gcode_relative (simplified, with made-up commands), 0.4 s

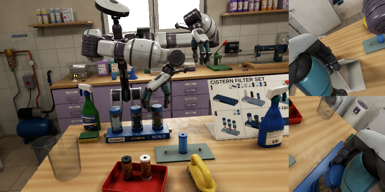R 671 222 161, -1 -1 -100, 26 -96 1, 68, tips 21 14 153, 30 102 155, 6 102 155. L 506 475 352, 1 0 -100, -96 -26 0, 46, tips 21 -25 153, 30 -91 155, 5 -92 154. Base. Camera 1613 166 522, -95 0 -31, 2 100 -7

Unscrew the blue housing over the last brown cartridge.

T1 G91 G1 X-0.6 Y0.1 Z-1.3 A0.0 B0.0 C0.0 S63.4
T1 M100 (thumb) -0.2 4.7 0.0
T1 M100 (index) 0.1 -2.9 0.0
T1 M100 (middle) -0.1 -4.0 0.7
T2 G91 G1 X0.0 Y0.0 Z0.0 A0.0 B0.0 C0.0 S46.4
